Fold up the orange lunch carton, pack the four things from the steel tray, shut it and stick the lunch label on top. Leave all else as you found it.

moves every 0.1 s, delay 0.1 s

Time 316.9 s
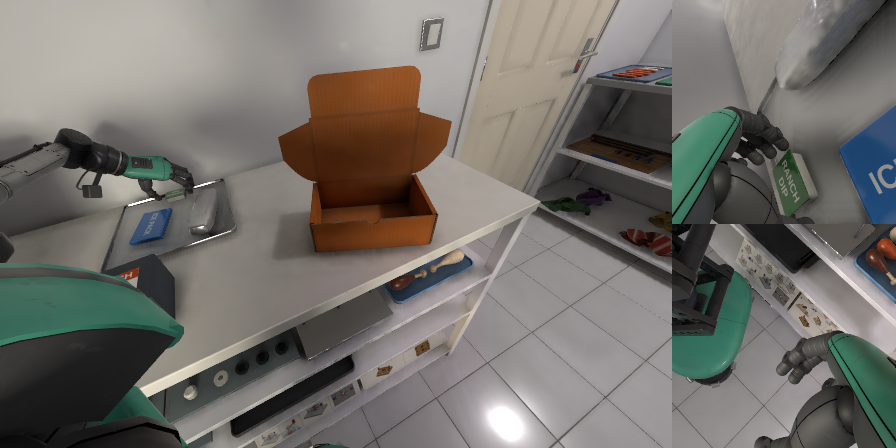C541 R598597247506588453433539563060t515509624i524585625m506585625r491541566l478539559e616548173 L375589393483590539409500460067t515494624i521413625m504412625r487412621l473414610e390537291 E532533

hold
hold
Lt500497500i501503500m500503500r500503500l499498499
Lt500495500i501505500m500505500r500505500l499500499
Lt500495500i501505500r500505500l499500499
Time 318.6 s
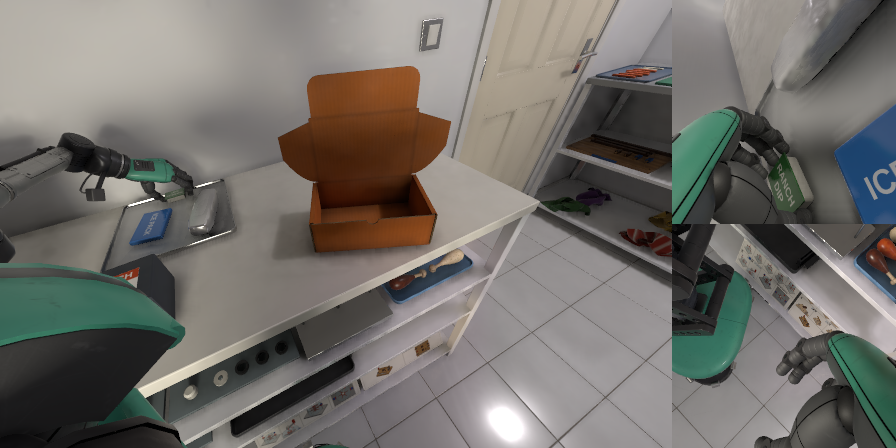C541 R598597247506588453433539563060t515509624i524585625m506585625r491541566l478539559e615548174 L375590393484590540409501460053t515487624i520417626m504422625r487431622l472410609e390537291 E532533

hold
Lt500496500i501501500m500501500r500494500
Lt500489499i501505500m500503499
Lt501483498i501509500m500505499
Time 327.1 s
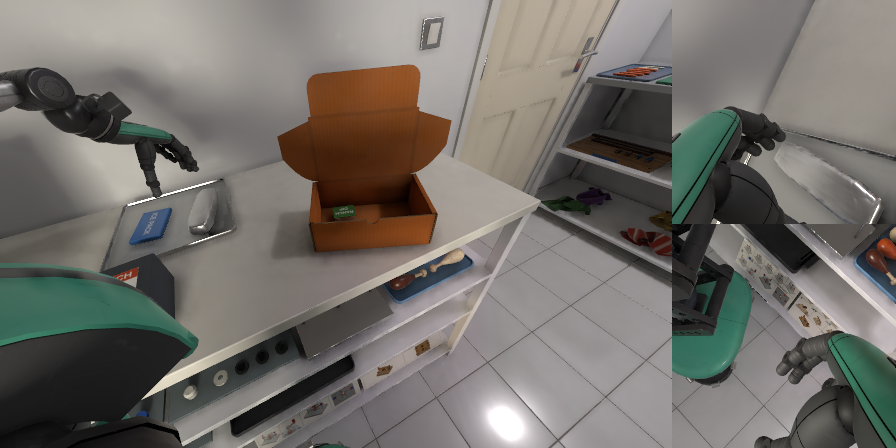C541 R598596247506588453433539563060t515509624i524585625m506585625r491541566l478539559e616548173 L404561363499600500480500402090t515506625i521400625m504401626r487400622l473402605e384508257 E532533

L487503502500481500500
L487502501500481500500
L488503501500481500500
L488503501500481500500
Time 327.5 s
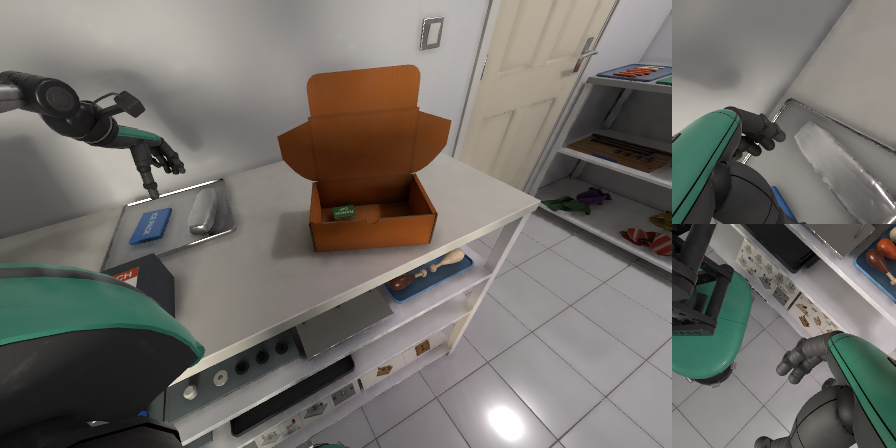C541 R598596247506588453433539563060t515509624i524585625m506585625r491541566l478539559e616548173 L399562364500600500504500400090t515506625i521400625m504401626r487400622l473402605e386504257 E532533

L489503501500481500500
L489503501500481501500
L489504501500481501500
L490504501500481500500
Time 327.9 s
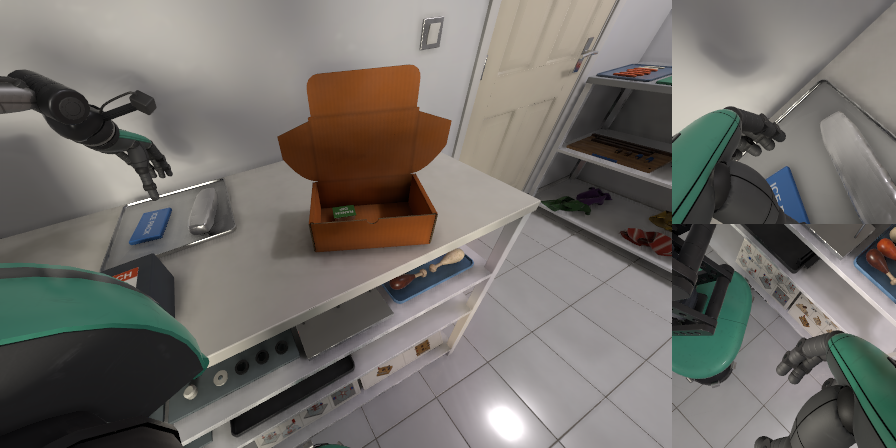C541 R598596247506588453433539563060t515509624i524585625m506585625r491541566l478539559e616548173 L395564364500600500532500405090t515506625i521400625m504401626r487400622l473402605e390497259 E532533

L490503500500480500500
L489504499500480500500
L490504499500481500500e510490512
L490504499500481501500e509492513
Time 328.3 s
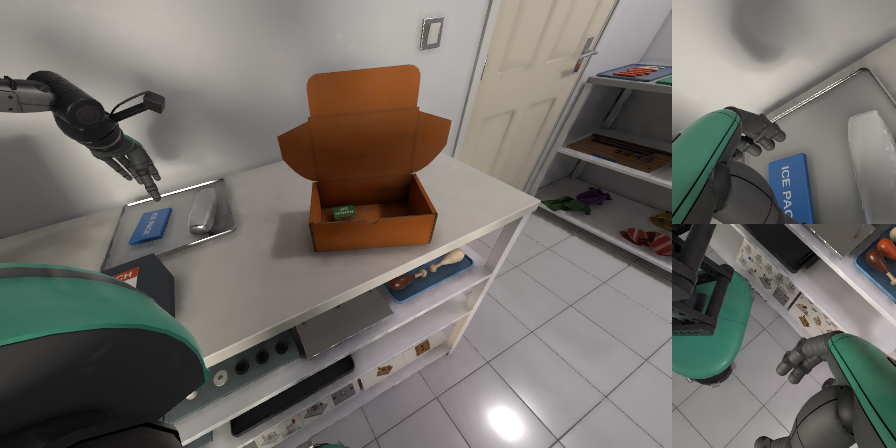C541 R598596247506588453433539563060t515509624i524585625m506585625r491541566l478539559e616548173 L390566365500600500558500418090t515506625i521400625m504401626r487400622l473402605e393494263 E532533

L491504499499481501500e507495513
L491504499500481500500e506498513
L491504499500481500500e506498513
L491504499500481500500e506499514
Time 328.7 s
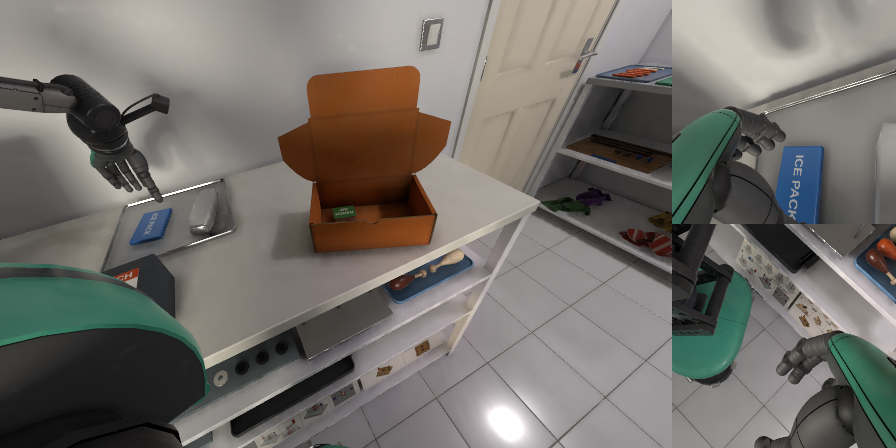C541 R598597247506588453433539563060t515509624i524585625m506585625r491541566l478539559e616548173 L386568364500600500581500441090t515506625i521400625m504401626r487400622l473402605e397491270 E532533

L491505498499481500500
L492505498500481500500
L492505497500481500500
L492504497500481501500
